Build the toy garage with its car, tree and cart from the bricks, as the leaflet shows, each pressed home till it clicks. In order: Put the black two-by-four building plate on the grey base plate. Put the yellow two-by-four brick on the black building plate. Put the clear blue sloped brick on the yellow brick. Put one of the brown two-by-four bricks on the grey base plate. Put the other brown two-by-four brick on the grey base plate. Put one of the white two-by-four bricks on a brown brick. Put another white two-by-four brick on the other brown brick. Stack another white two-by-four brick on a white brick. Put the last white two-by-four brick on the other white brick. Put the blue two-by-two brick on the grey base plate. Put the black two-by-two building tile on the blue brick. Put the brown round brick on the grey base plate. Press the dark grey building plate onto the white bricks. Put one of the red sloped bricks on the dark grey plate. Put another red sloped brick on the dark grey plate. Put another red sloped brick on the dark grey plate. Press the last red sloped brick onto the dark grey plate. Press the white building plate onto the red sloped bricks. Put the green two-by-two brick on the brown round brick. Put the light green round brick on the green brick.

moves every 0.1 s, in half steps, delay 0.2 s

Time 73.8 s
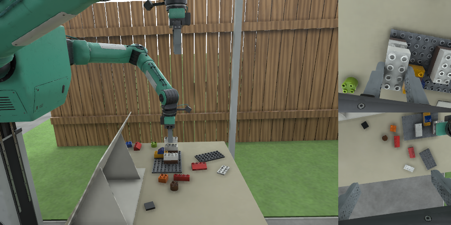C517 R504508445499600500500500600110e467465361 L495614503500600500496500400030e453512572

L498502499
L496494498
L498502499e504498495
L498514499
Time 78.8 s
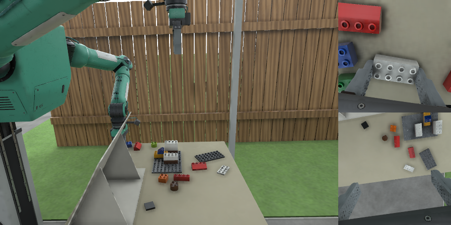C517 R504508445499600500500500600110e467465361 L433629510500600500485500401062e427527590

L508456492501494498500
L519452486502484501500
L542458477502464501500
L567466463500446500500
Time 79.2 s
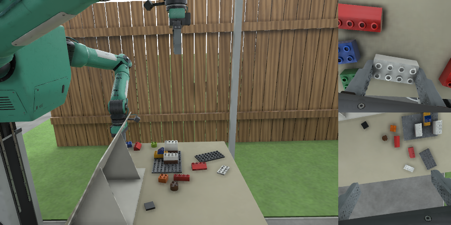C517 R504508445499600500500500600110e467465361 L434623509500600500486500401062e426525591

L584476455498434499500
L593482450498428499500
L595486449500424500500e559512451
L595486449501424498500
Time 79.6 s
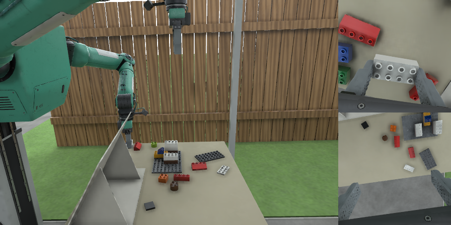C517 R504508445499600500500500600110e467465361 L446616503500600500521500402062e433524587

L598484448501424498500
L595484449500424500500
L595484449498424499500
L593486450499424497500
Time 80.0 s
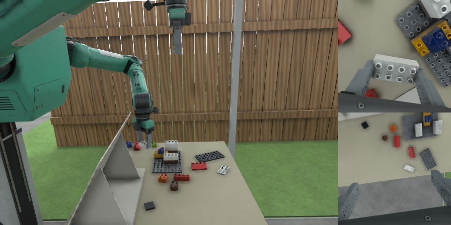C517 R504508445499600500500500600110e467465361 L470613491499600500574501433062e447528574

L584488455501432498500e543510444
L573492461501442498500
L551504471501460498500
L528518484500476500500
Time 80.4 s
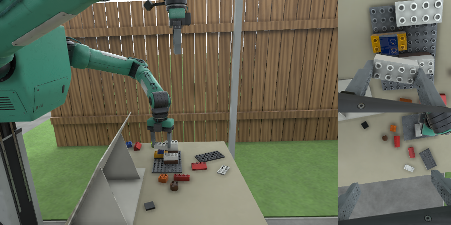C517 R504508445499600500500500600110e467465361 L487611482499600500597501474062e453531566

L511520494498488499500
L503514499
L498506499
hold
